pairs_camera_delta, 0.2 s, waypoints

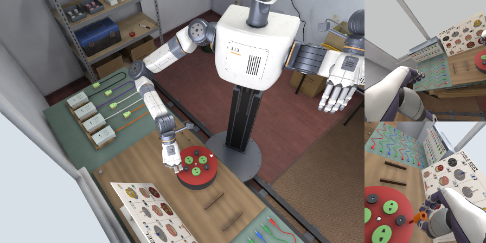R -18 199 1102, 12 58 80, 15 79 -60, 13, tips 15 33 124, 24 62 125, 6 59 125, -10 42 56, -22 42 51. L 462 -87 775, 7 58 81, 46 -74 49, 96, tips 15 12 123, 21 -106 124, 4 -106 125, -13 -107 122, -28 -104 102. Base. Camera 1177, -7 -58 -81

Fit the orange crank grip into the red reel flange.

R: position x=+0 y=+2 z=+3 rotation rx=+0.0 ry=+0.2 rz=-0.1 grip=-13 thumb thumb_x=+1 thumb_y=+15 thumb_z=-5 index index_x=-1 index_y=-9 index_z=-3 middle middle_x=+0 middle_y=-8 middle_z=-4 ring ring_x=+0 ring_y=+0 ring_z=+0 little little_x=+1 little_y=-1 little_z=+0 | L: position x=+1 y=+0 z=+0 | base forward=+0 left=+0 turn_left=+0.0
